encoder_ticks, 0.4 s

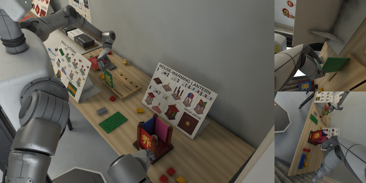R joints -46 54 43 135 -92 65 104, 289 -431 333, 42 -31 -85, 37 92 -15, 104, tips 9 -10 133, 25 112 135, 7 113 135, -11 113 131. L joints 64 61 -119 50 -24 88 -28, 523 427 153, 10 -56 -82, 99 17 1, 13, tips 15 -30 134, 16 -72 136, 7 -47 80, -11 -44 71. Torso joints 863. Base. Camera 61 -699 1031, 40 63 -67, 85 -53 1
1524,2658,2537,3588,996,2791,3228,104,9,-10,133,25,112,135,7,113,135,-11,113,131,2773,2745,694,2621,1780,3049,1726,13,15,-30,134,16,-72,136,7,-47,80,-11,-44,71,863,0,0,2048

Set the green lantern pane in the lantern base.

1523,2657,2537,3588,996,2791,3228,104,9,-10,133,25,112,135,7,113,135,-11,113,131,2745,2717,698,2578,1788,3051,1709,5,16,-35,134,16,-67,136,7,-47,79,-11,-43,71,863,0,0,2048
